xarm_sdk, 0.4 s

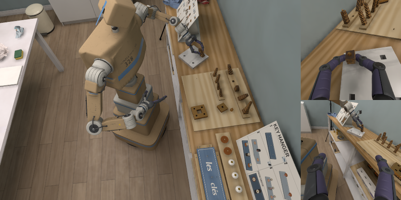R 269 -94 124, 11 94 -33, 98 -5 19, 126, tips 0 -74 146, 0 74 147. L 431 420 75, 79 -22 -56, -43 -87 -26, 17, tips 0 17 145, 0 -16 146. Base. Camera 657 -778 1381, -28 43 -86, 91 40 -9
right.set_servo_cartesian([269.1, -93.6, 124.3, 150.1, -67.7, 115.1])
right.set_gripper_position(850)
right.move_thumb(0.0, -74.4, 146.1)
right.move_index(0.0, 73.6, 146.7)
left.set_servo_cartesian([430.8, 419.7, 74.9, -155.3, -51.6, -46.2])
left.set_gripper_position(111)
left.move_thumb(0.0, 16.9, 145.0)
left.move_index(0.0, -16.2, 145.7)
base.move(0.0, 0.0, 0.0)

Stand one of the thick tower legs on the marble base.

right.set_servo_cartesian([268.9, -93.8, 124.4, 150.1, -67.6, 115.1])
left.set_servo_cartesian([430.4, 419.9, 68.1, -155.2, -51.5, -46.1])
left.set_gripper_position(13)
left.move_thumb(0.0, -7.6, 132.3)
left.move_index(0.0, 19.9, 124.6)
